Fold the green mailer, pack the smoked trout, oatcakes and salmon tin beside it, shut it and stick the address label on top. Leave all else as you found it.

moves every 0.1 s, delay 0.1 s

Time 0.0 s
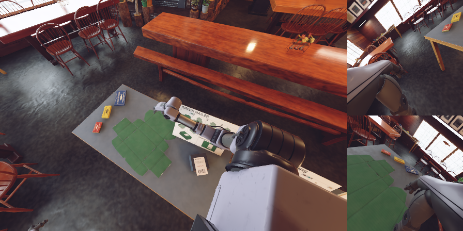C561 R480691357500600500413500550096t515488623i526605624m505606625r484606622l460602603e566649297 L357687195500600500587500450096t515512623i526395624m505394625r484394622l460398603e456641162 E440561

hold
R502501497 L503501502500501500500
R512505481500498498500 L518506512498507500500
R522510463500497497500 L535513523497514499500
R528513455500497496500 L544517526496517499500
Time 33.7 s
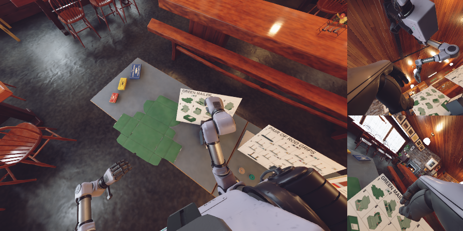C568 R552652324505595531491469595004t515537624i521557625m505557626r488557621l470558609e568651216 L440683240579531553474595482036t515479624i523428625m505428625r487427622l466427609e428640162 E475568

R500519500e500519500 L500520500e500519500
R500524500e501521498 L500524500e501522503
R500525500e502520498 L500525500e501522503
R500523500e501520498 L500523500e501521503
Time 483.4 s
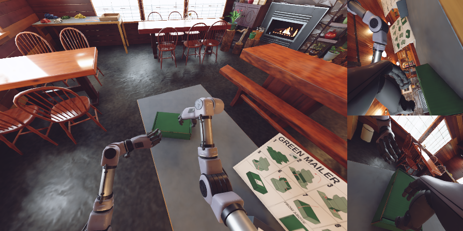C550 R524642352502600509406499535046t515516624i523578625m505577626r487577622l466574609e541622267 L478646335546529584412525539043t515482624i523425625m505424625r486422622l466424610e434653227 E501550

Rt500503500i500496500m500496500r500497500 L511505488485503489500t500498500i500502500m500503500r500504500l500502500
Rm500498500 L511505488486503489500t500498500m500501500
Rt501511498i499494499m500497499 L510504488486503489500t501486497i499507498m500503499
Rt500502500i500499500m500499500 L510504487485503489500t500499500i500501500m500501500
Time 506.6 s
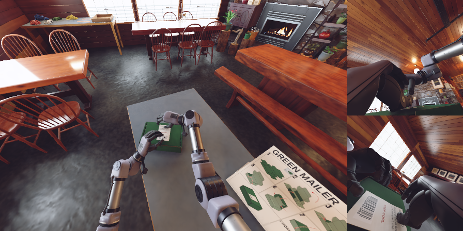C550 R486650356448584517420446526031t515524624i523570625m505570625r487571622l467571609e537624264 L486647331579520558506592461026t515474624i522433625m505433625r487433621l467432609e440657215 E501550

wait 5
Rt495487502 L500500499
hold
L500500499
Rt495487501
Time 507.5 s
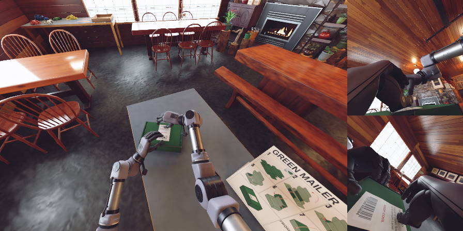C550 R486650356448584517420446526031t515525625i523570625m505570625r487571622l467571609e537624264 L486647330579520558506592461026t515474624i522433625m505433625r487433621l467432609e439657214 E501550

hold
Rt495486500 L499500498
L495499488
L490498476
L491499470
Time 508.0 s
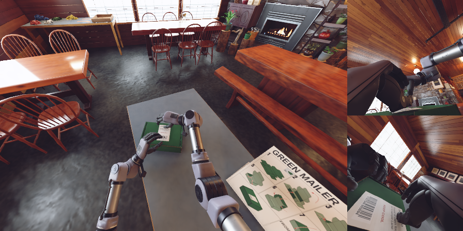C550 R486650356448584517420446526031t515524624i523570625m505570625r487571622l467571609e537624264 L484647326579520558506592461026t515474624i522433625m505433625r487433621l467432609e438657212 E501550

Rt495486501 L496501471499500501500
L505509476495498504500
L511517481491496507500
L511523486490495507500
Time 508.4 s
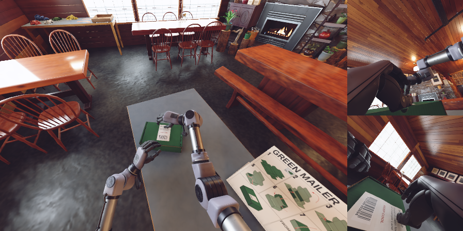C550 R485650356448584517420446526032t515524624i523570625m505570625r487571622l467571609e537624264 L484649315577526558503590456026t515474624i522433625m505433625r487433621l467432609e436657199 E501550

L508526491491496506500
L505529497495498504500
L502528503
L500518506
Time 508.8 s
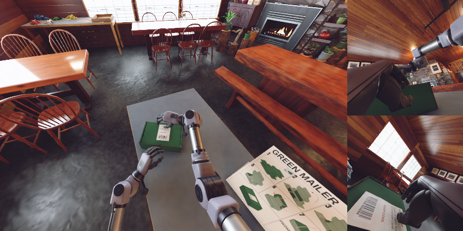C550 R485650356448584517420446526031t515524624i523570625m505570625r487571622l467571609e537624264 L487662312572537558499585447026t515474624i522433625m505433625r487433621l467432609e446658191 E501550

R500507498500499500500 L500506506
R500507492500495500500
R499506485500492500500t496485500
R499505480499490500500t499485501
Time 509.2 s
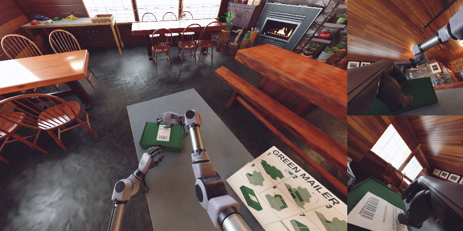C550 R485650354448584515419446522031t510524624i523570625m505570625r487571622l467571609e538624264 L487664314572537558499585447026t515474624i522433625m505433625r487433621l467432609e445658194 E501550

R500505478499489500500t502486501
R500506479499489500500t504488501
R499507479499489500500t506489501
R498507478498489500500t507490501
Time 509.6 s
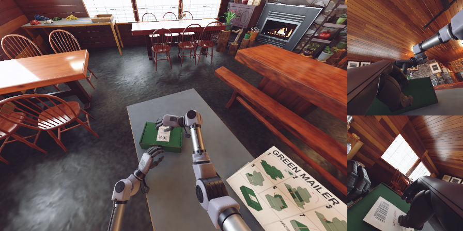C550 R485650346446584507416446509035t509521624i523570625m505570625r487571622l467571609e538625264 L487664314572537558499585447026t515474624i522433625m505433625r487433621l467432609e445658194 E501550

R498507477498489501500t508491501
R498506478498489501500t507492501
R498506479499489500500
R498506479499489500500t504493501
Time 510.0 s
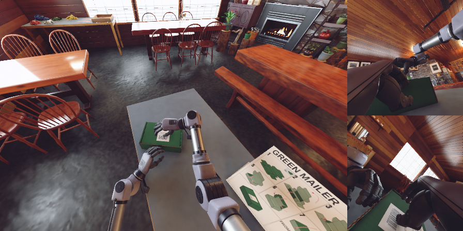C550 R484650338446584498416446495035t515520624i523570625m505570625r487571622l467571609e538626263 L487664314572538558499585447026t515474624i522433625m505433625r487433621l467432609e445658194 E501550

R498506480498489500500t503494501
R499500488t503495501
R500495499499500500500
R499493513500507501500t501497501
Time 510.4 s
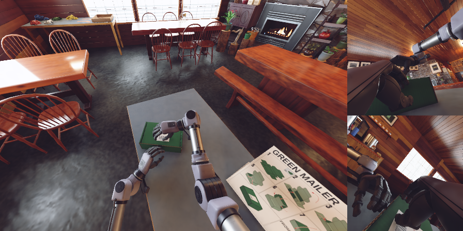C550 R483650332447584492417446486037t518518625i523570625m505570625r487571622l467571609e537625263 L487664314572538558499585447026t515474624i522433625m505433625r487433621l467432609e445658194 E501550

R498493525500512501500t498503500
R497495529500515500500t497506499
R497496529500516500500t497506499
R496499528500516500500t498504499
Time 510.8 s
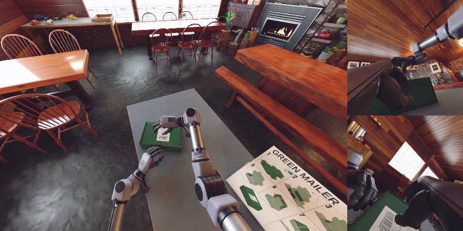C550 R482647343446584501416446502035t516520625i523570625m505570625r487571622l467571609e537623265 L487664314572538558499585447026t515474624i522433625m505433625r487433621l467432609e445658194 E501550

R497501527500515500500
R497501527501515500500
R497501525501514500500t500501500
R497501515501508500500
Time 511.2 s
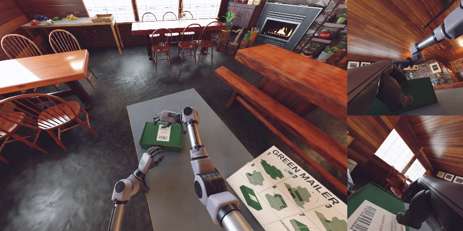C550 R481648355447584513419445520033t515523624i523570625m505570625r487571622l467571609e536620267 L487664314572538558499585447026t515474624i522433625m505433625r487433621l467432609e445658194 E501550

hold
hold
hold
hold
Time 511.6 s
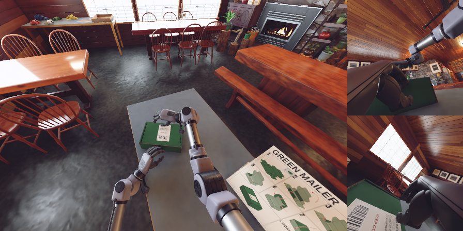C550 R481648358448584516420445523032t515523624i523570625m505570625r487571622l467571609e536619268 L487664314572538558499585447026t515474624i522433625m505433625r487433621l467432609e445658194 E501550

hold
hold
hold
R500500499
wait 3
R500504503499502500500
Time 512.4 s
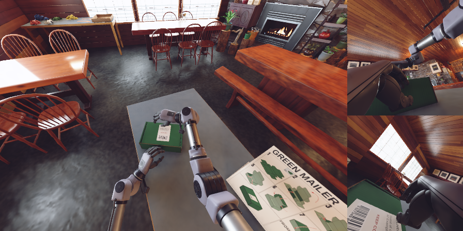C550 R481648357448584516420445523032t515523624i523570625m505570625r487571622l467571609e536620267 L487664314572538558499585447026t515474624i522433625m505433625r487433621l467432609e445658194 E501550

R500509505499503500500
R501509503500502500500
R500505499501500500500
R499504491500495500500
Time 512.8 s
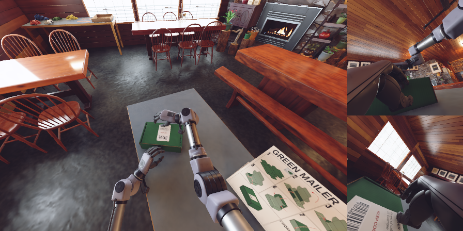C550 R481650359448584517420445526030t516525624i523570625m505570625r487571622l467571609e536619268 L487664314572538558499585447026t515474624i522433625m505433625r487433621l467432609e445658194 E501550

R498504483500490500500t499497501
R498503480500488500500t500496501
R498503478500488500500t500495501
R498503479499488500500t500494501
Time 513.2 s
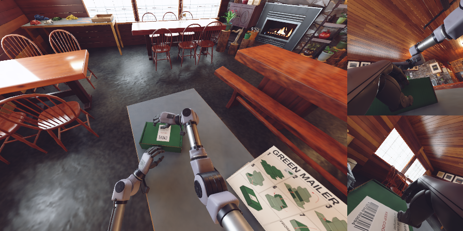C550 R480651353446584511418445516028t514527624i523570625m505570625r487571622l467571609e536620267 L487664314572538558499585447026t515474624i522433625m505433625r487433621l467432609e445658194 E501550

R498503479499489500500t501494501
R498503479499489500500t501493501
R498504478499489500500t501493501
R498504478500489500500
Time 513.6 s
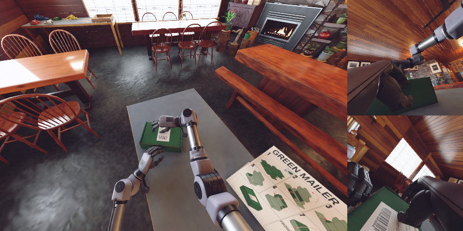C550 R479651344445584502416445502029t514526624i523570625m505570625r487571622l467571609e536621266 L487664314572538558499585447026t515474624i522433625m505433625r487433621l467432609e445658194 E501550

R498504477500490500500t502492501
R498504477499490500500
R499503479499491500500t502492501
R500498488499494500500
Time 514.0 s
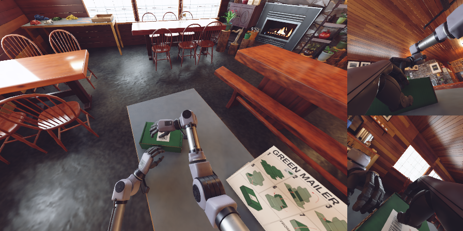C550 R478651335446584494417446490030t514525624i523570625m505570625r487571622l467571609e535623264 L487664314572538558499585447026t515474624i522433625m505433625r487433621l467432609e445658194 E501550

R501493499499500500500
R506492513499507500500t501495501
R512494523500513500500t499502500
R515495527500516500500t499505499
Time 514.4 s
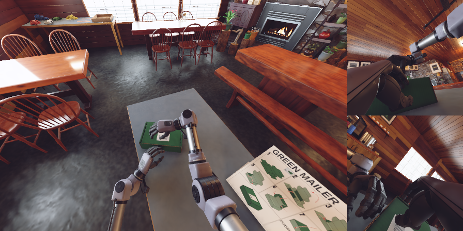C550 R479649335446584494417446490038t516518625i523570625m505570625r487571622l467571609e535623264 L487664314572538558499585447026t515474624i522433625m505433625r487433621l467432609e445658194 E501550

R514496526500517500500t499506499
R512498522500516500500
R511501518500514500500
R510502517501514500500
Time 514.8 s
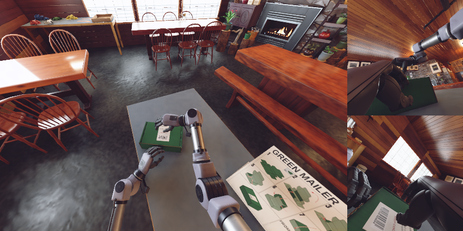C550 R485647346446584506417446511033t515523624i523570625m505570625r487571622l467571609e538625264 L487664314572538558499585447026t515474624i522433625m505433625r487433621l467432609e445658194 E501550

R510501517501513500500
R509501517500513500500
R508502516500513500500
R505506512501510500500
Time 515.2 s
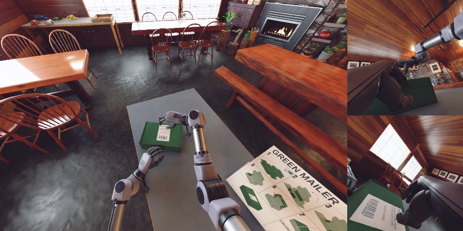C550 R490647354448584517421446527032t515523624i523570625m505570625r487571622l467571609e539627263 L487664314572538558499585447026t515474624i522433625m505433625r487433621l467432609e445658194 E501550

R502509506501505500500
R500508503
R500505499
R499504491500496500500
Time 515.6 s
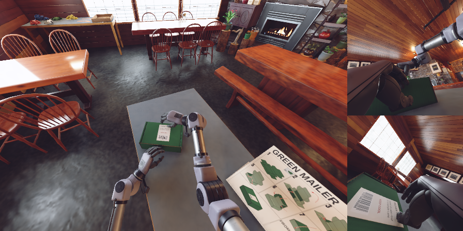C550 R491650358450584522424445534030t516525624i523570625m505570625r487571622l467571609e539628262 L487664314572538558499585447026t515474624i522433625m505433625r487433621l467432609e445658194 E501550

R498504483500491500500t499497501
R498503479500489500500t500496501
R498503478499489500500t500494501
R498503479499488500500
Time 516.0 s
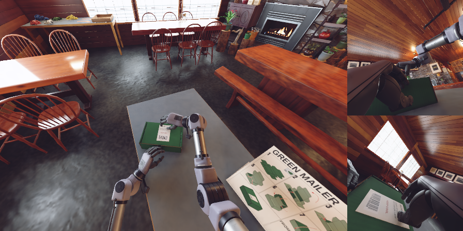C550 R491651354449584519421445528028t515527624i523570625m505570625r487571622l467571609e539630260 L487664314572538558499585447026t515474624i522433625m505433625r487433621l467432609e445658194 E501550

R498503479500488500500t500493501
R498503479500488500500t501492501
R498503477499487500500
R498503478499487500500t501492501
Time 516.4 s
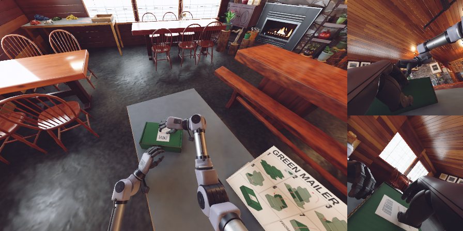C550 R490651344446584509417445512029t514526624i523570625m505570625r487571622l467571609e540631259 L487664314572538558499585447026t515474624i522433625m505433625r487433621l467432609e445658194 E501550

R499504478499486500500t501492501
R499504478499486500500
R499504480499487500500t501492502
R499504486499492500500
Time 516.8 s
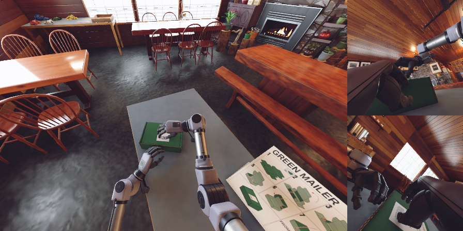C550 R489651334446584498416446496030t514525624i523570625m505570625r487571622l467571609e540630260 L487664314572538558499585447026t515474624i522433625m505433625r487433621l467432609e445658194 E501550

Rt502491502
hold
R500504497
R501501496t503490501i500501500m500501500r500501500l500501500 L498499497t500502500i500498500m500497500r500497500l500498500
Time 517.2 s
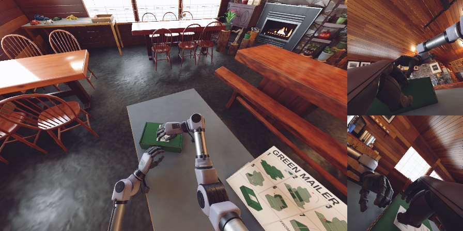C550 R489651332446584495417446490031t514524625i523570625m505570625r487571622l467571609e540630260 L487664314572538558499585447026t515474624i522433625m505433625r487433621l467432609e445658194 E501550

R508486494499500500500t503486500i500504500m500505500r500504500l499505500 L489494487t500506500i501494500m500494500r499494500l499494500
R517470493499502500500t502482499i501508500m500508500r499508500l498508500 L479486477t500509500i501491500m500491500r499491500l498491500
R526465493500508500500t499491499i501510500m500510500r499510500l498508500 L476475480t500511500i501489500m500489500r499489500l498490500
R534471494500514500500i501510500m500510500r499510500l498509500 L478465489t500512500i501489500m500489500r499489500l498491500
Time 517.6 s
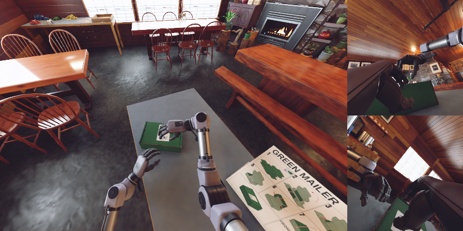C550 R494642330446584496416446493052t517509625i523576625m505576626r487576622l466577609e541631259 L481660308572538558498585447039t515480624i523426625m505426625r487426621l466425609e439657189 E501550

R539476495499517500500t498501500 L481461494i501492500m500492500r499491500
R540477495499518501500 L482459495l499496500
R539478494500517501500 L481459495r500498500l499497500
R535480495500516500500t500501500 L482463496
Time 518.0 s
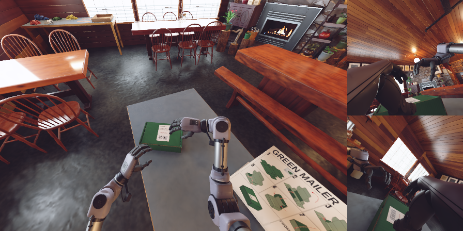C550 R511631328447584510417446515060t515509624i524584625m505584626r486584622l464584609e550640252 L472643304572538558498585447059t515490624i524416625m505416625r486415621l464417609e427654185 E501550

R521488497500510500500 L490477498
L497492500
R501500500
L500500501
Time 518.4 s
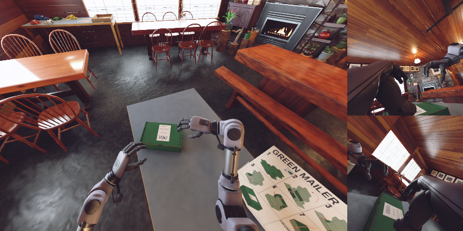C550 R518627327448584516420446525060t515509624i524584625m505584626r486584622l464584609e558643248 L468634303572538558498585447059t515491624i524416625m505416625r486415621l464415609e419651185 E501550

hold
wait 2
R501500501
hold
hold
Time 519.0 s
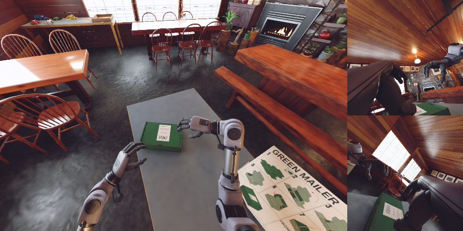C550 R519627327448584516420446525060t515509624i524584625m505584626r486584622l464584609e558643249 L468634304572538558499585447059t515491624i524416625m505416625r486415621l464415609e419652185 E501550

hold
hold
hold
hold
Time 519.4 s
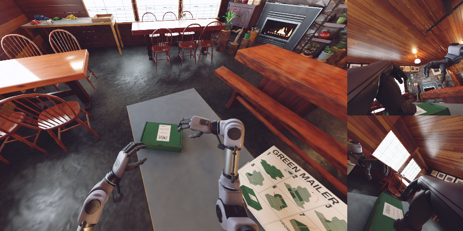C550 R519627327448584516420446525060t515509624i524584625m505584626r486584622l464584609e558643249 L468634304572538558499585447059t515491624i524416625m505416625r486415621l464415609e419652185 E501550

hold
hold
hold
hold
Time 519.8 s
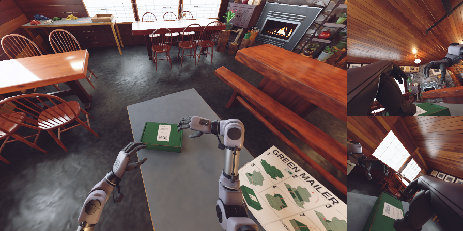C550 R519627327448584516420446525060t515509624i524584625m505584626r486584622l464584609e558643249 L468634304572538558499585447059t515491624i524416625m505416625r486415621l464415609e419652185 E501550

done
